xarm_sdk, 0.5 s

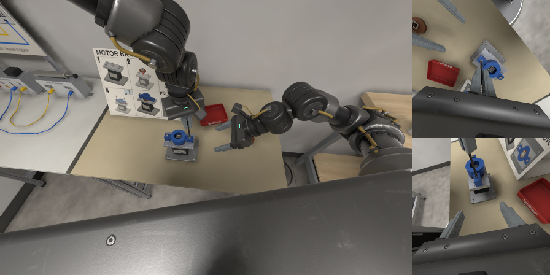R 387 -97 992, 18 71 -68, 97 -25 0, 80. L 419 10 1060, 0 0 -100, -25 97 0, 5. Base. Head -8 59. Camera 117 -10 1465, 51 -7 -86, -15 -99 0
right.set_servo_cartesian([386.7, -96.5, 992.4, -180.0, -47.3, 75.6])
right.set_gripper_position(620)
left.set_servo_cartesian([418.6, 9.8, 1060.4, 179.8, -0.2, -165.3])
left.set_gripper_position(36)
base.move(0.0, 0.0, 0.0)
head.move(-8.4, 59.0)

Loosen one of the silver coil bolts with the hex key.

right.set_servo_cartesian([386.8, -96.2, 992.3, -180.0, -47.3, 75.6])
left.set_servo_cartesian([418.9, 10.9, 1053.9, 179.7, -0.2, -136.8])
left.set_gripper_position(0)
